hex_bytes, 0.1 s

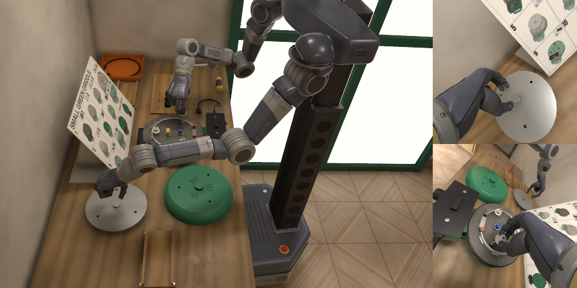R -56 959 1184, 0 100 0, -20 0 -98, 8, tips 14 35 124, 24 60 125, 6 57 125, -10 43 56, -22 41 51. L -251 1003 787, 0 100 -1, 98 0 -18, 34, tips 14 -23 125, 24 -71 126, 6 -72 125, -10 -40 66, -22 -39 59. Base. Camera 1092, 5 69 72, 100 -8 0

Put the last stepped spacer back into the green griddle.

800800800800800800FFF800800800800800800800800800800800800800800800800800800800800800A66800800800800800800800800800800800800800800800800800800
